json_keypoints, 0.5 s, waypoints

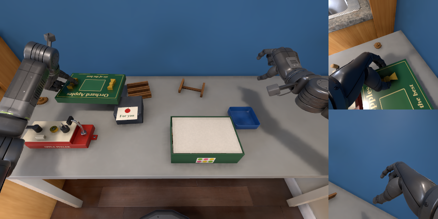R 600 -361 261, 78 8 -62, 62 6 78, 46, tips 15 -7 124, 21 68 125, 5 41 64, -10 38 59, -22 37 54. L 638 434 132, 42 -26 -87, -2 -96 27, 49, tips 15 -11 124, 23 -74 125, 6 -76 125, -10 -42 56, -22 -41 51. Base. Head 0 46. Camera 96 0 572, 66 0 -75, 0 -100 0
{"right": {"points": [505.8, -370.0, 335.7, 579.3, -362.5, 235.6, 619.8, -358.7, 287.1], "thumb": [14.8, -6.6, 124.1], "index": [20.9, 67.5, 124.9], "middle": [5.5, 40.5, 64.1], "ring": [-9.5, 37.8, 59.1], "little": [-21.8, 37.3, 54.3]}, "left": {"points": [587.8, 465.0, 236.9, 637.2, 401.1, 141.7, 638.6, 467.3, 122.9], "thumb": [14.7, -11.3, 124.4], "index": [23.5, -74.0, 125.2], "middle": [6.5, -76.3, 125.1], "ring": [-10.3, -42.2, 56.2], "little": [-21.6, -40.8, 51.0]}, "base": [0.0, 0.0, 0.000], "head": [-0.001, 0.798]}

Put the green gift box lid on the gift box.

{"right": {"points": [506.1, -370.9, 335.3, 579.4, -363.2, 235.1, 620.1, -359.4, 286.8], "thumb": [14.8, -6.9, 124.4], "index": [21.0, 66.8, 124.9], "ring": [-9.6, 38.2, 59.6], "little": [-22.2, 37.4, 54.3]}, "left": {"points": [587.7, 465.0, 237.2, 637.3, 407.7, 140.2, 638.3, 459.7, 125.2], "thumb": [16.3, -24.4, 123.4], "index": [22.7, -67.7, 124.2], "middle": [6.3, -69.7, 123.3], "ring": [-10.5, -42.4, 55.9], "little": [-21.2, -40.8, 50.9]}, "base": [-15.6, -132.6, 0.001], "head": [-0.002, 0.799]}
